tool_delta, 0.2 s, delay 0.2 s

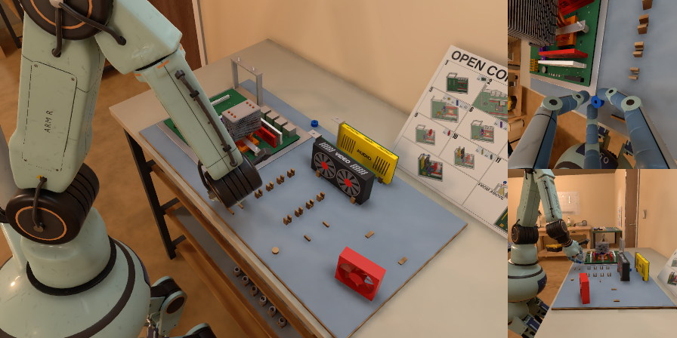R -81 671 614, -12 75 65, 14 66 -74, 17, tips 0 -14 147, 16 8 149, -16 9 150. Base. Camera 726, -3 71 70, 100 4 0

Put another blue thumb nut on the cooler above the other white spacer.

R545442515499481479485t500500500i497499499m503499499 B500500500
